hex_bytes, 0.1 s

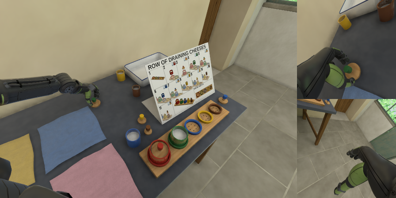R 582 384 -128, 0 100 0, 31 0 95, 96, tips 15 -12 123, 21 106 124, 4 106 125, -13 107 122, -28 104 102. L -303 535 533, 1 100 1, -17 1 -99, 50, tips 15 -15 124, 23 -79 125, 6 -79 125, -10 -40 66, -21 -40 59. Base. Head 18 45. Camera 575, 0 71 71, 100 0 0

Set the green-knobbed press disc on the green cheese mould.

8008008008008008000008008008008008008008008008008008008008008008008008008008008008008728007AE80A8008457F980084A7F9800800800800800800800800800800800
